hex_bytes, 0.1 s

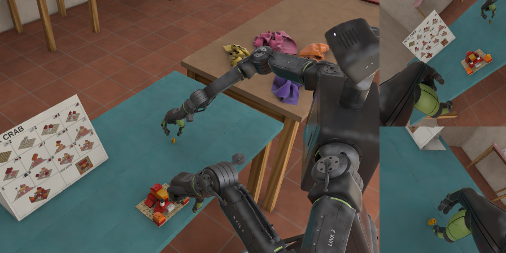R -33 1106 1239, -1 100 0, -98 -1 22, 33, tips 15 23 125, 23 71 126, 6 71 126, -10 40 66, -21 39 60. L 23 827 644, 0 100 1, 73 0 -68, 25, tips 14 -19 124, 15 -75 125, 6 -43 74, -10 -40 66, -21 -39 60. Base. Camera 1164, 2 65 76, 100 -4 0

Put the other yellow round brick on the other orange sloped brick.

800800800800800800A93800800800800800800800800800800800800800800800800800800800800800BD6800800800800800800800800800800800800800800800800800800
